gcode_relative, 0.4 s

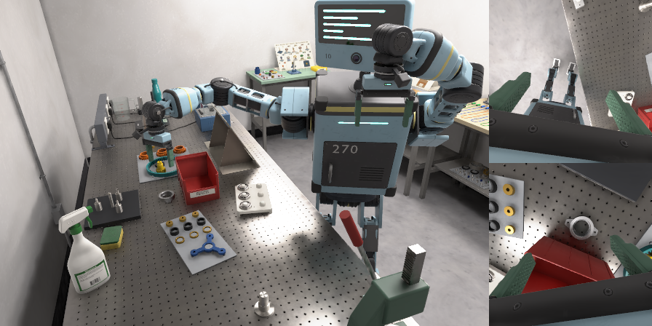R 167 -779 191, 9 1 -100, -43 -90 -5, 110. L 432 2 477, 0 0 -100, 0 -100 0, 110. Base. Camera 1373 -177 833, -87 -18 -46, -18 98 -5

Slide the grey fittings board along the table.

T1 G91 G1 X-9.1 Y-4.6 Z-59.1 A0.7 B3.4 C-17.0 S110.0
